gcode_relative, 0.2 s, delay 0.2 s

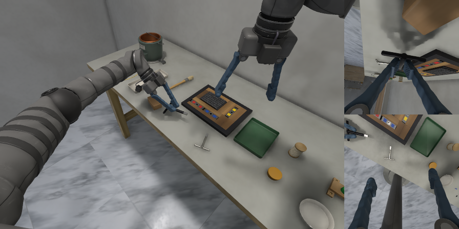R 472 -136 1118, 0 0 -100, 3 -100 0, 124. L 622 73 880, -25 -65 -71, 93 -35 0, 10. Camera 98 11 1425, 66 9 -75, 13 -99 0

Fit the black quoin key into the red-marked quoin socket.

T2 G91 G1 X0.3 Y-0.4 Z1.5 A0.8 B-0.4 C-0.8 S0.0
